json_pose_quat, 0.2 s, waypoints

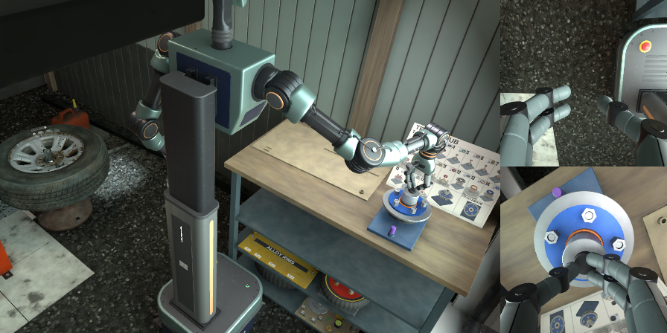R 434 -644 1042, 0 0 -100, 41 91 0, 7, tips 0 -13 145, 12 11 146, -12 11 147. L 105 330 660, -2 12 -99, -8 -99 -12, 30, tips 0 24 145, 12 -23 147, -12 -23 147. Base. Camera -916 -825 2028, 64 45 -62, 61 -79 6
{"right": {"position": [0.434, -0.644, 1.042], "rotation": [0.001, 0.208, 0.978, 0.002], "gripper": 0.007, "thumb": [0.000, -0.013, 0.145], "index": [0.012, 0.011, 0.146], "middle": [-0.012, 0.011, 0.147]}, "left": {"position": [0.105, 0.330, 0.660], "rotation": [0.061, -0.997, 0.041, 0.011], "gripper": 0.030, "thumb": [0.000, 0.024, 0.145], "index": [0.012, -0.023, 0.147], "middle": [-0.012, -0.023, 0.147]}, "base": [0.000, 0.000, 0.000]}

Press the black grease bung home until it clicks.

{"right": {"position": [0.434, -0.642, 1.027], "index": [0.012, 0.012, 0.147], "middle": [-0.012, 0.012, 0.147]}, "left": {"position": [0.104, 0.330, 0.659], "rotation": [0.061, -0.997, 0.041, 0.010], "thumb": [0.000, 0.024, 0.146]}}
